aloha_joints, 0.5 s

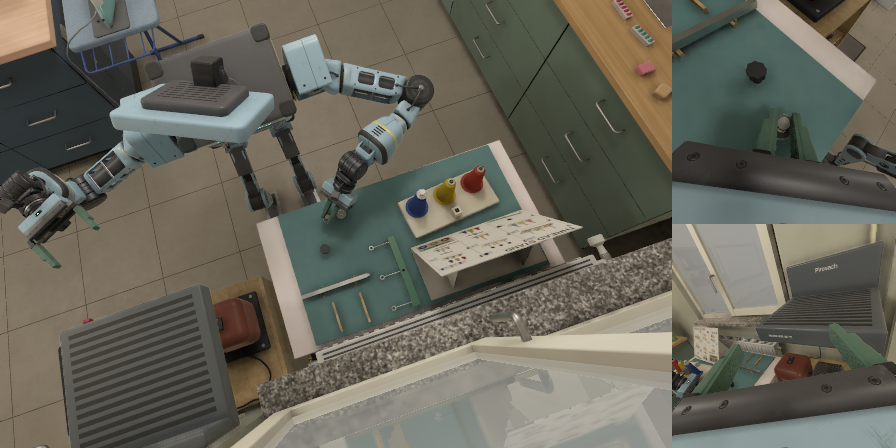R joints 41 65 53 121 -78 70 0, 418 -440 1218, 88 47 -7, 47 -88 -2, 110. L joints 91 66 -74 134 -114 45 10, 444 149 833, 36 -61 -71, -86 -51 1, 16. Torso joints 335. Base. Camera 858 123 2037, -30 4 -95, 35 94 -7
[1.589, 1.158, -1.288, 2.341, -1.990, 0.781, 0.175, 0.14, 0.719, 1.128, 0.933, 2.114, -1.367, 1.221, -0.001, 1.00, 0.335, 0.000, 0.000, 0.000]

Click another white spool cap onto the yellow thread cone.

[1.744, 1.345, -1.114, 2.450, -1.894, 0.964, 0.480, 0.00, 0.720, 1.130, 0.933, 2.114, -1.367, 1.221, 0.000, 1.00, 0.334, 0.000, 0.000, 0.000]
